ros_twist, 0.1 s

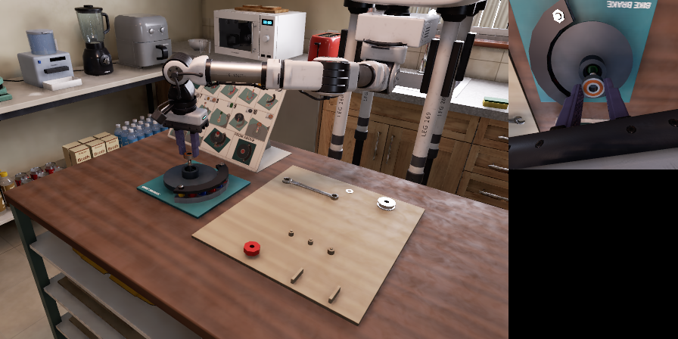R 798 -303 110, -10 -2 -100, 25 -97 0, 30. Base. Camera 1441 361 536, -73 -51 -46, -58 81 2

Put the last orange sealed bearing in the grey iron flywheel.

twist: {linear: {x: 0.000, y: 0.001, z: -0.010}, angular: {x: 0.00, y: 0.00, z: 0.00}}
gripper: {position: 0.000}
cmd_vel: {linear: {x: 0.000, y: 0.000}, angular: {z: 0.00}}
